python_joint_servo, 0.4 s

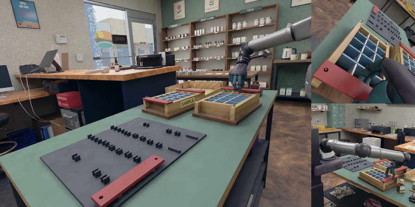R joints 83 86 73 60 -42 90 -110, 412 -378 94, -1 1 -100, 16 99 1, 35, tips 14 20 124, 24 69 126, 7 70 125, -10 41 57, -19 37 57. Torso joints 758. Base. Camera 178 621 291, 62 -74 -26, -78 -63 -8
arm.servo_j([1.454, 1.501, 1.273, 1.047, -0.735, 1.566, -1.920])
arm.gripper.move(0.035)
arm.move_thumb(0.014, 0.020, 0.124)
arm.move_index(0.024, 0.069, 0.126)
arm.move_middle(0.007, 0.070, 0.125)
arm.move_ring(-0.010, 0.041, 0.057)
arm.move_little(-0.019, 0.037, 0.057)
torso.move(0.758)
base.move(0.000, 0.000, 0.000)

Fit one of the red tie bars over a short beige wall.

arm.servo_j([1.452, 1.509, 1.266, 1.045, -0.739, 1.557, -1.926])
arm.gripper.move(0.020)
arm.move_thumb(0.017, 0.041, 0.119)
arm.move_index(0.023, 0.057, 0.123)
arm.move_middle(0.006, 0.061, 0.122)
arm.move_little(-0.019, 0.037, 0.058)
